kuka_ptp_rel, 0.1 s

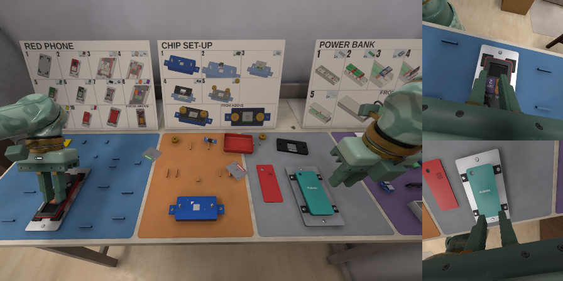R joints 98 73 -81 136 -125 116 23, 360 -289 114, 0 0 -100, 2 -100 0, 21. L joints 96 66 -103 96 158 -137 83, 358 400 36, -63 0 -78, 0 100 0, 20. Torso joints 270. Base. Head 0 48. Camera 173 0 452, 67 0 -74, 0 -100 0

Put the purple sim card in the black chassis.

L: PTP_REL {A1 0.90, A2 0.45, A3 -0.09, A4 0.68, A5 0.44, A6 -0.37, A7 0.57}
